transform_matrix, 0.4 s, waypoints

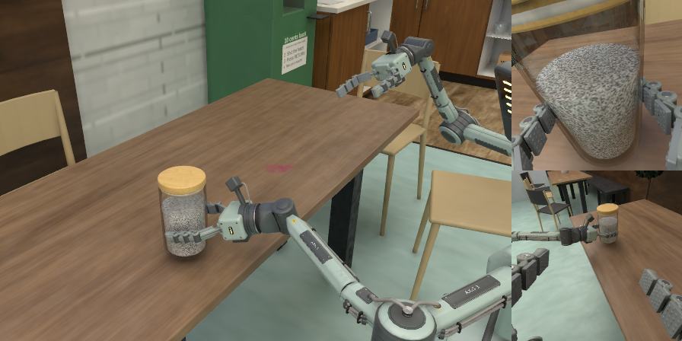R 552 14 297, 29 90 -33, 87 -39 -30, 116. L 752 435 77, 92 28 -26, 29 -96 0, 97. Camera 114 1102 685, 49 -74 -46, -83 -56 1
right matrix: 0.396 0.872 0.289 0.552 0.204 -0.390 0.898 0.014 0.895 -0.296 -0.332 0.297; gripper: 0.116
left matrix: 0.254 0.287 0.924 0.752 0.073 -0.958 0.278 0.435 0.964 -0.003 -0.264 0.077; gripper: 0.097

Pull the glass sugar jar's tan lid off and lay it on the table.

right matrix: 0.502 0.712 0.491 0.644 0.333 -0.683 0.650 0.128 0.798 -0.163 -0.580 0.280
left matrix: 0.249 0.282 0.926 0.745 0.071 -0.959 0.273 0.275 0.966 -0.002 -0.259 0.081; gripper: 0.087
